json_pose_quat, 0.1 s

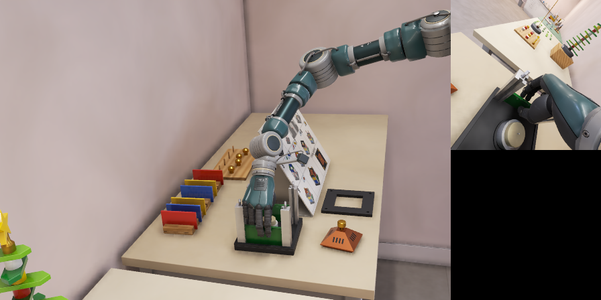R 598 -259 63, 6 4 -100, 73 68 7, 19, tips 15 30 124, 24 64 125, 7 64 125, -10 40 66, -22 39 59. Base. Camera 1201 637 714, -46 -81 -36, -85 52 -9
{"arm": {"position": [0.598, -0.259, 0.063], "rotation": [0.020, 0.396, 0.917, 0.031], "gripper": 0.019, "thumb": [0.015, 0.030, 0.124], "index": [0.024, 0.064, 0.125], "middle": [0.007, 0.064, 0.125], "ring": [-0.010, 0.040, 0.066], "little": [-0.022, 0.039, 0.059]}, "base": [0.000, 0.000, 0.000]}

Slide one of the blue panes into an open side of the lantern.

{"arm": {"position": [0.598, -0.259, 0.088], "gripper": 0.015, "thumb": [0.015, 0.031, 0.124], "index": [0.024, 0.063, 0.125], "middle": [0.007, 0.063, 0.125], "ring": [-0.010, 0.040, 0.065], "little": [-0.021, 0.039, 0.059]}}
